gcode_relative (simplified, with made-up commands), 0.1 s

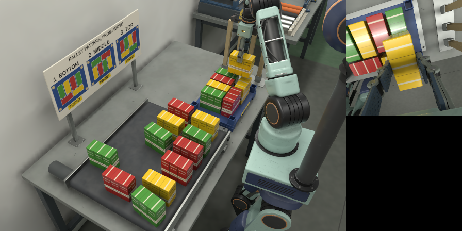R 287 -518 200, -1 0 -100, -12 -99 0, 51. Base. Camera 56 843 1065, 29 -66 -69, -91 -41 0

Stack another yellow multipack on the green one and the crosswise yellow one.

G91 G1 X-0.3 Y-0.3 Z-0.1 A0.1 B-0.2 C-0.2 S37.6
